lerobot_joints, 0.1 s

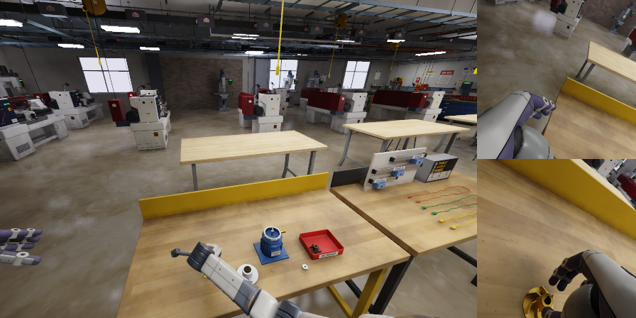R joints 27 11 -23 71 -14 -72 65, 644 -257 911, 5 0 -100, 73 -68 4, 30, tips 15 26 124, 24 71 125, 6 71 125, -10 41 66, -22 39 60. L joints 43 18 -3 107 48 -93 60, 613 144 1313, 9 -81 -59, -97 -20 14, 96, tips 15 12 123, 21 -106 124, 4 -106 125, -13 -107 122, -28 -104 102. Torso joints 897. Base. Camera 127 -53 1643, 75 -53 -40, -57 -82 0
{"right_j1.pos": 27.0, "right_j2.pos": 11.5, "right_j3.pos": -22.9, "right_j4.pos": 70.8, "right_j5.pos": -14.1, "right_j6.pos": -72.3, "right_j7.pos": 65.2, "right_grip.pos": 31, "right_thumb_x.pos": 15.5, "right_thumb_y.pos": 25.6, "right_thumb_z.pos": 123.8, "right_index_x.pos": 23.6, "right_index_y.pos": 70.5, "right_index_z.pos": 125.1, "right_middle_x.pos": 6.1, "right_middle_y.pos": 70.9, "right_middle_z.pos": 124.8, "right_ring_x.pos": -9.7, "right_ring_y.pos": 40.6, "right_ring_z.pos": 65.6, "right_little_x.pos": -21.5, "right_little_y.pos": 38.9, "right_little_z.pos": 59.5, "left_j1.pos": 42.7, "left_j2.pos": 17.6, "left_j3.pos": -3.3, "left_j4.pos": 106.7, "left_j5.pos": 48.2, "left_j6.pos": -92.5, "left_j7.pos": 60.3, "left_grip.pos": 100, "left_thumb_x.pos": 15.0, "left_thumb_y.pos": 12.0, "left_thumb_z.pos": 123.1, "left_index_x.pos": 21.1, "left_index_y.pos": -105.6, "left_index_z.pos": 124.2, "left_middle_x.pos": 4.0, "left_middle_y.pos": -106.2, "left_middle_z.pos": 125.3, "left_ring_x.pos": -12.6, "left_ring_y.pos": -106.9, "left_ring_z.pos": 121.5, "left_little_x.pos": -28.1, "left_little_y.pos": -104.4, "left_little_z.pos": 102.2, "t1.pos": 896.6, "forward.pos": 0.0, "left.pos": 0.0, "turn_left.pos": 0.0}

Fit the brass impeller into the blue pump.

{"right_j1.pos": 31.4, "right_j2.pos": 8.4, "right_j3.pos": -24.3, "right_j4.pos": 61.8, "right_j5.pos": -16.7, "right_j6.pos": -77.5, "right_j7.pos": 75.5, "right_grip.pos": 33, "right_thumb_x.pos": 15.3, "right_thumb_y.pos": 23.3, "right_thumb_z.pos": 124.1, "right_index_x.pos": 23.7, "right_index_y.pos": 70.0, "right_index_z.pos": 125.7, "right_middle_x.pos": 6.1, "right_middle_y.pos": 70.3, "right_middle_z.pos": 125.4, "right_ring_x.pos": -9.7, "right_ring_y.pos": 40.7, "right_ring_z.pos": 65.7, "right_little_x.pos": -21.7, "right_little_y.pos": 38.9, "right_little_z.pos": 59.4, "left_j1.pos": 42.6, "left_j2.pos": 17.6, "left_j3.pos": -3.2, "left_j4.pos": 106.9, "left_j5.pos": 48.3, "left_j6.pos": -92.6, "left_j7.pos": 60.4, "left_grip.pos": 100, "left_thumb_x.pos": 15.0, "left_thumb_y.pos": 12.0, "left_thumb_z.pos": 123.1, "left_index_x.pos": 21.1, "left_index_y.pos": -105.6, "left_index_z.pos": 124.2, "left_middle_x.pos": 4.0, "left_middle_y.pos": -106.2, "left_middle_z.pos": 125.3, "left_ring_x.pos": -12.6, "left_ring_y.pos": -106.9, "left_ring_z.pos": 121.5, "left_little_x.pos": -28.1, "left_little_y.pos": -104.4, "left_little_z.pos": 102.2, "t1.pos": 896.6, "forward.pos": 0.1, "left.pos": -0.1, "turn_left.pos": 0.0}
